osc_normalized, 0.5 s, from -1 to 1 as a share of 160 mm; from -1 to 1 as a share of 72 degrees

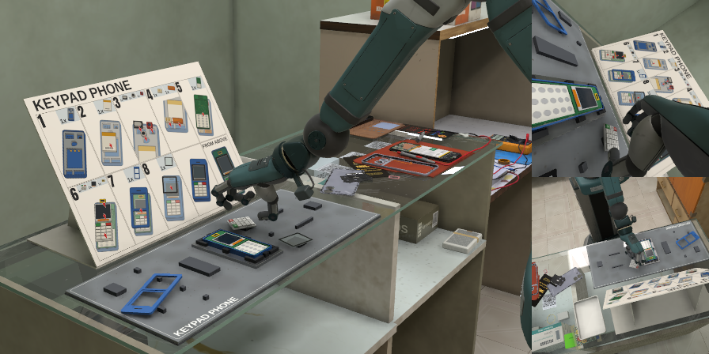R 655 -30 32, 26 -23 -94, 95 24 21, 31, tips 16 16 107, 16 79 107, 6 44 74. Camera 74 1033 534, 43 -84 -33, -89 -45 -1

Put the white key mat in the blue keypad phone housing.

[-0.008, 0.001, 0.009, -0.266, 0.014, 0.232, 0.36, 0.000, 0.000, 0.000, 0.000, 0.000, 0.000, 0.000, 0.000, 0.000]
